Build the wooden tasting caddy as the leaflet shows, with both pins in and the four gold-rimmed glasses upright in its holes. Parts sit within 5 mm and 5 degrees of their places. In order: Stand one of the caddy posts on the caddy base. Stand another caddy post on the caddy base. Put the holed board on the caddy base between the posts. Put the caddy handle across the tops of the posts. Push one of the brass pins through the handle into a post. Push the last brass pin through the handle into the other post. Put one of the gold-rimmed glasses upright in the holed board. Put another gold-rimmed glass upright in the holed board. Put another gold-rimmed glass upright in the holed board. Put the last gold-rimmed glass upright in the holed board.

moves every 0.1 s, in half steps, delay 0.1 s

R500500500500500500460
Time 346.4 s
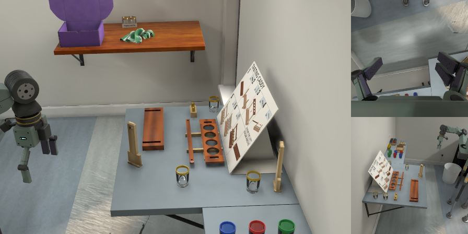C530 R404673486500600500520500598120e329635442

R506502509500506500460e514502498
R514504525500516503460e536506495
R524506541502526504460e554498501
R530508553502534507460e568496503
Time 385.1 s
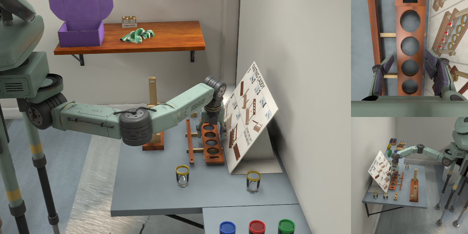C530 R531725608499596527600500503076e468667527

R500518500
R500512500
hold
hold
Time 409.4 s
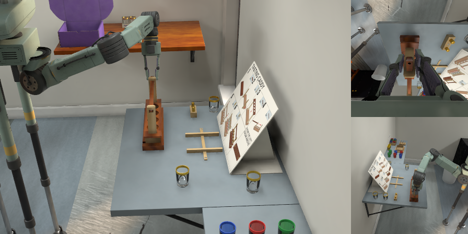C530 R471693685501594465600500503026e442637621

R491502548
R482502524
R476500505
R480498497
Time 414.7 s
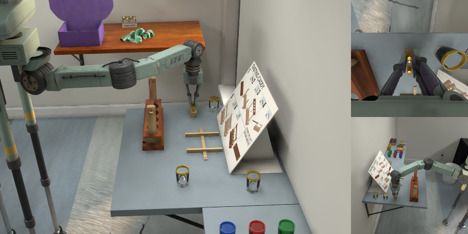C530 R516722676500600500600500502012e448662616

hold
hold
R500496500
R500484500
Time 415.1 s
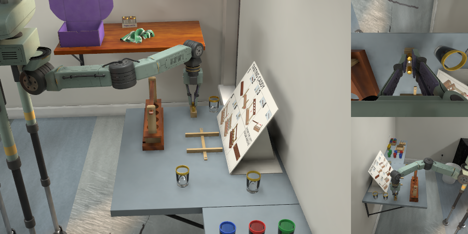C530 R516722676500600500600500502011e448662616

R500472500
R500460500
R500454500
R500446500
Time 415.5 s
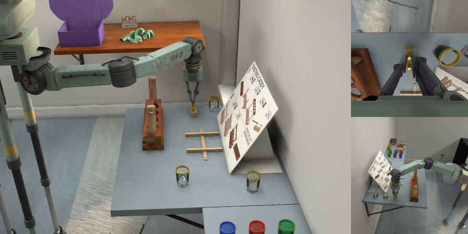C530 R516716676500600500600500502011e448659617

R500446500
R500460500
hold
hold
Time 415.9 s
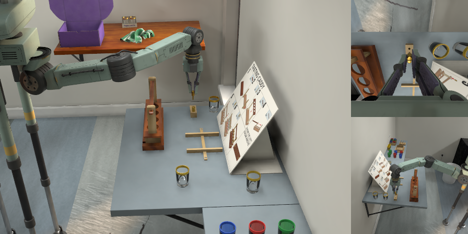C530 R516706676500600500600500502011e447655618

hold
hold
R477484500
R452466501
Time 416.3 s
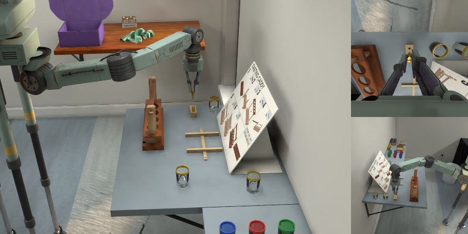C530 R514706676500600500600500502011e447654617

R429446502
R415436504
R409428504
R406426505
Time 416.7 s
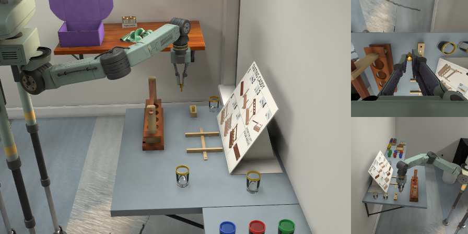C530 R498694677501600500600499502011e442646607

R407428500
R408432496500498503500
R413440490
R422454484
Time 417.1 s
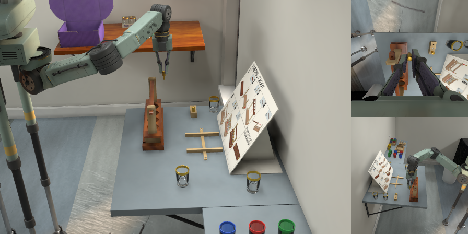C530 R480680676501600500600499503011e435638599

R445478486
R469500492
R488508496
R494506498
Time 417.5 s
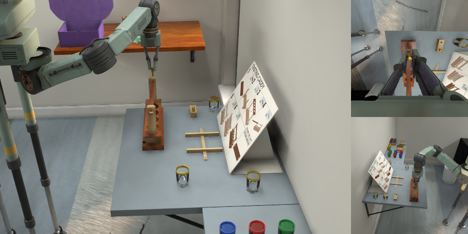C530 R472678674500600500600500503011e432637595

hold
hold
R500502500
hold
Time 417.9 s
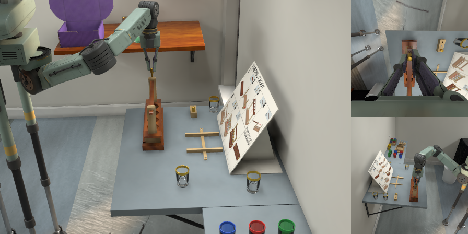C530 R471678674500600500600500503011e432637595

hold
hold
R498502499500500497500
R498508499501500496500
R498512499
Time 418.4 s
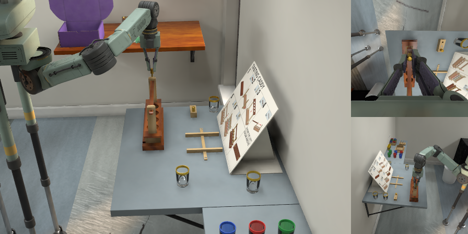C530 R471679674501600500600499503011e432637594

R500514500
R500514500
R500516497
R500518497
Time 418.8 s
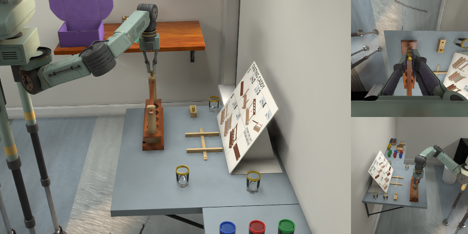C530 R471682674502600500600498503011e432638593

R501518498
R500514500
hold
R500502500
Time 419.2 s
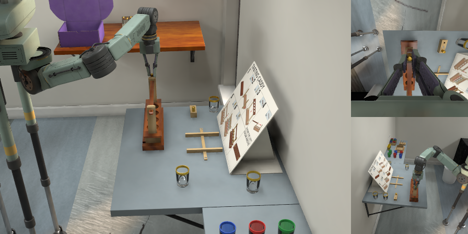C530 R471685674502600500600498503011e432640593

hold
hold
R500500500500500500510
R500498500500500500509
hold
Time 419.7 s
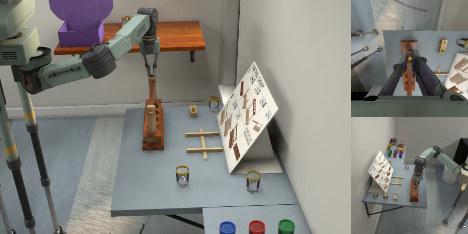C530 R471685674502600500600498503016e432639593

hold
hold
hold
R508486499
R521472498500500500512
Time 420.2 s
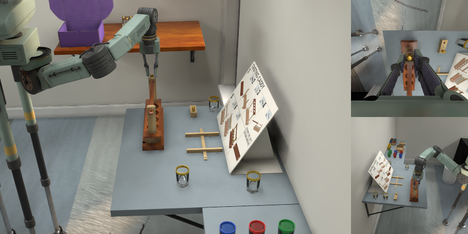C530 R472684673502600500600498503021e432639593

R550474497
R575492494
R588522489499500502500
R588544483
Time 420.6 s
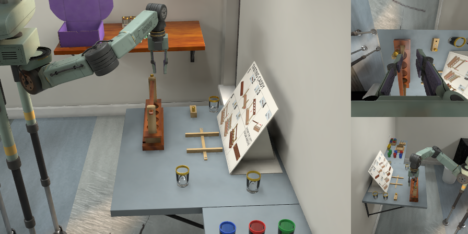C530 R485682672501600500600499503033e436640598

R579564482
R576576479
R572580481500500500500
R570580483
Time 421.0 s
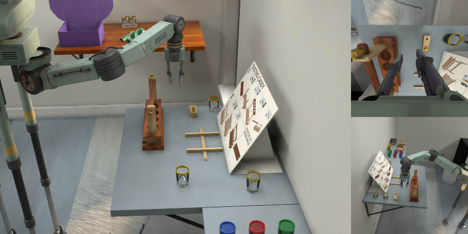C530 R500696668500600500600500503033e440648602

R570582487
R566578489
R550562493
R535542496
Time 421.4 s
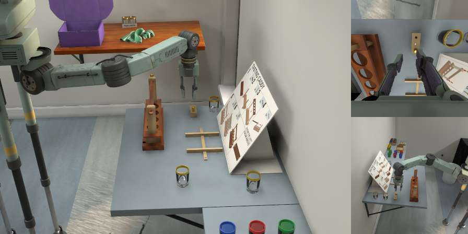C530 R513711665499600500600501503033e445657607

R520522500
R508510499
R503504500500502500500
hold
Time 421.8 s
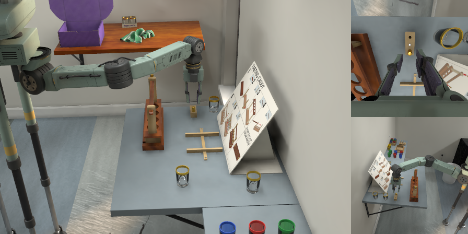C530 R516714665500600500600500503033e446659609

hold
hold
R500500500
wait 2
R500514500500500500496
R500528500500500500490
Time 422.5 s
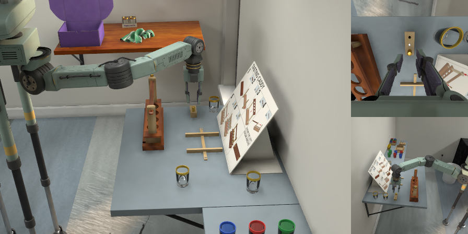C530 R516714665500600500600500502032e446659609

R500532500
R502524501
R500518500
R500516500
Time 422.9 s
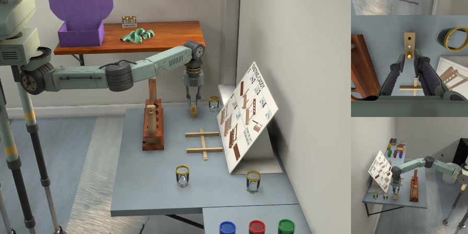C530 R516720665500600500600500502023e446662609

hold
R500504500
hold
R500500500500500500484
hold
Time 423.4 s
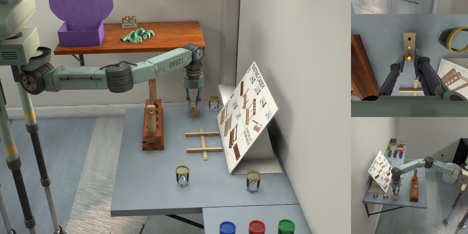C530 R516722665500600500600500502023e446662609

hold
R500500500
hold
hold
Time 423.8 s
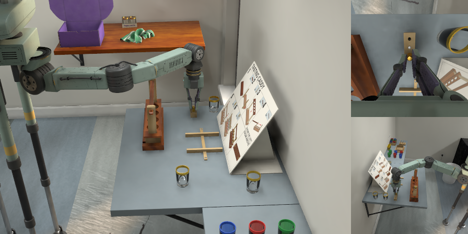C530 R516722665500600500600500502012e446662609

hold
hold
R500492500
R500480500
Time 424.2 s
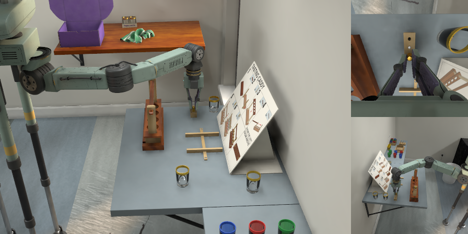C530 R516722665500600500600500502011e446662609

R500466500
R500458500
R500448500
R500440500
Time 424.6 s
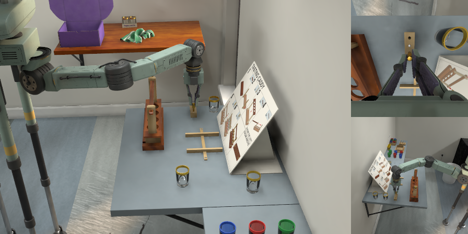C530 R516715665500600500600500502011e446658609

R500450500
R500474500
hold
hold
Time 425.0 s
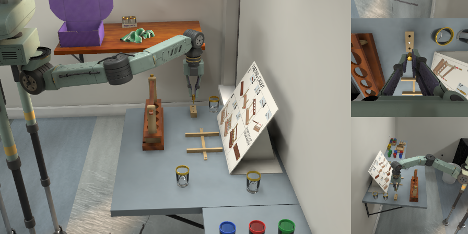C530 R516707665500600500600500502011e445655610

hold
R488488479
R475474456
R462460431
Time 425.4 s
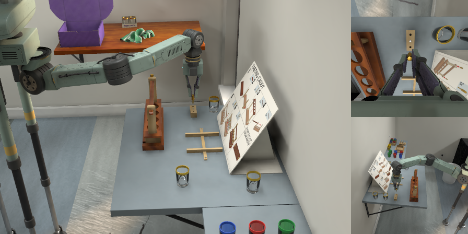C530 R514704661500600500600500502011e443653606

R453454420
R450452413
R452450411
R452450407
